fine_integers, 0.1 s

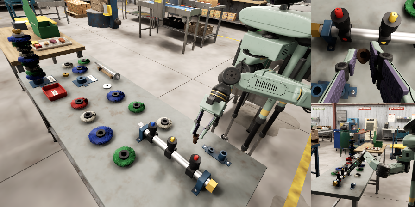R 727 156 132, 64 20 -74, 31 -95 0, 22. Base. Camera 1126 441 617, -44 -66 -61, -85 52 5
72700,15624,13182,-28015,-4381,-10727,2204,0,0,0

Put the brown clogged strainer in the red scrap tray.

73324,11912,16152,-28478,-3425,-10575,1658,-1,-1,0
